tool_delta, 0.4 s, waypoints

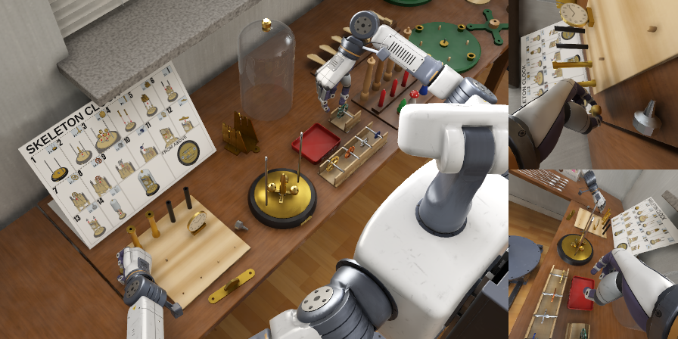R 191 1117 1021, 9 98 -15, -87 0 -50, 18, tips 15 24 124, 15 70 125, 7 43 74, -10 40 66, -21 39 59. L -356 1285 620, -68 71 18, -26 0 -97, 10, tips 15 -29 124, 16 -64 125, 7 -44 67, -10 -40 59, -21 -40 54. Base. Camera 1322, -2 81 59, 100 2 0

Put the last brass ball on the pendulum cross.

R500500500500500500501t500500500i500499500m500500500r500500500l500500500 L498500498500500500490t501492498i501509498m500499496r500499498l500499497
